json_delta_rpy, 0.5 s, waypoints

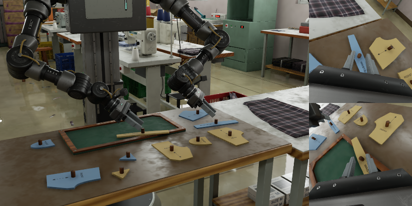R 461 22 54, 31 71 -63, 88 -47 -10, 32. L 449 364 56, 41 63 -66, 83 -55 -1, 32. Camera 1723 -382 563, -89 33 -30, 35 94 -1

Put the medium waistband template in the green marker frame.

{"right": {"position": {"x": 6.1, "y": 10.5, "z": -24.0}, "rotation": {"roll": -0.3, "pitch": -0.1, "yaw": 0.0}}, "left": {"position": {"x": -0.4, "y": 0.3, "z": 0.2}}}
